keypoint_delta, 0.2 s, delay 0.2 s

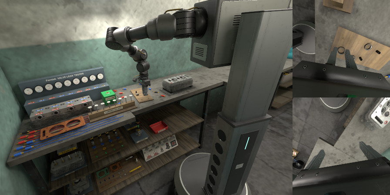R 573 238 1226, 0 100 0, -97 0 25, 110. L -40 481 1022, 0 100 0, -48 0 88, 26. Base. Camera 1341, -3 45 89, 100 6 0

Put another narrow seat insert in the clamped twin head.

R501501501500499500500499500 L581463561512502479506497490 B500500500
